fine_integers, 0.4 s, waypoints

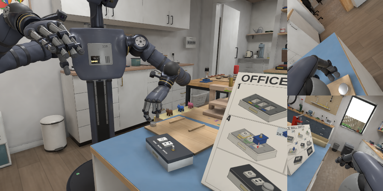R 638 -118 301, 28 43 -86, 86 28 42, 96, tips 15 -12 123, 21 106 124, 4 106 125, -13 107 122, -28 104 102. L 429 175 54, 0 0 -100, -42 91 0, 38, tips 15 -20 125, 24 -73 126, 6 -73 126, -10 -40 66, -21 -39 60. Base. Camera 1099 -92 315, -92 31 -23, 32 95 -2
63800,-11793,30119,-16841,-25165,-8312,9600,1495,-1205,12306,2110,10566,12424,397,10634,12532,-1253,10669,12162,-2814,10436,10223,42874,17459,5356,6687,-30687,17,3800,1471,-2023,12459,2395,-7305,12555,590,-7340,12565,-1001,-4012,6608,-2139,-3910,5992,0,0,0

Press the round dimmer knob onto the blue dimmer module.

63798,-11800,30117,-16841,-25167,-8313,9600,1492,-1200,12307,2112,10562,12425,393,10631,12533,-1256,10666,12164,-2816,10434,10224,42831,17520,2532,6820,-30656,16,3822,1461,-2033,12461,2398,-7300,12557,603,-7423,12514,-1006,-4017,6630,-2124,-3912,6014,0,1,-1
